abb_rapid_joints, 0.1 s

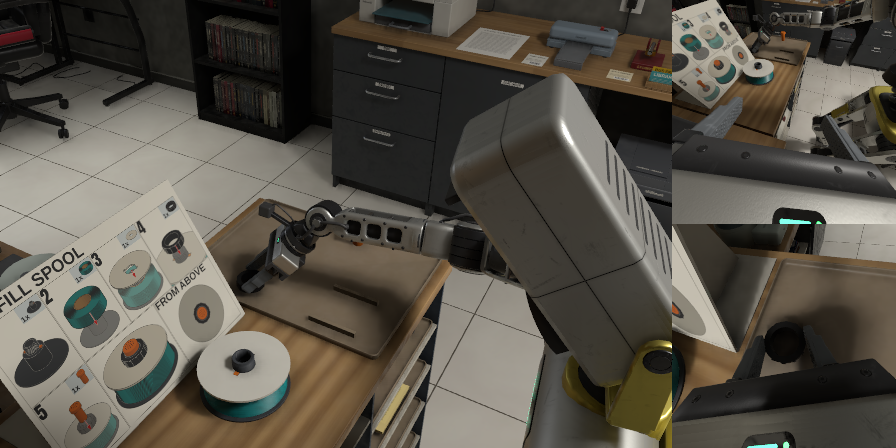R joints 55 42 -47 53 -101 46 -28, 671 -361 831, 65 27 -71, 37 -93 0, 53. L joints 6 60 26 114 -53 90 -58, 346 276 1072, 17 -88 -44, -98 -10 -18, 110. Torso joints 373. Base. Camera 143 504 1675, 30 -76 -58, -92 -38 2
T_ROB_R: MoveAbsJ [54.6,41.8,-47.5,53.0,-100.9,45.8,-27.9], vmax, fine, tool0;
T_ROB_R: g_MoveTo 53.2;
T_ROB_L: MoveAbsJ [5.7,60.4,25.8,113.6,-53.3,90.4,-58.0], vmax, fine, tool0;
T_ROB_L: g_MoveTo 110.0;
Set_torso [372.8];
Set_base [0.0,0.0,0.0];

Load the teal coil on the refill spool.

T_ROB_R: MoveAbsJ [54.5,46.1,-48.3,63.5,-103.0,48.5,-20.5], vmax, fine, tool0;
T_ROB_R: g_MoveTo 43.3;
T_ROB_L: MoveAbsJ [5.7,60.4,25.8,113.6,-53.3,90.5,-58.0], vmax, fine, tool0;
Set_base [-0.2,0.0,0.0];
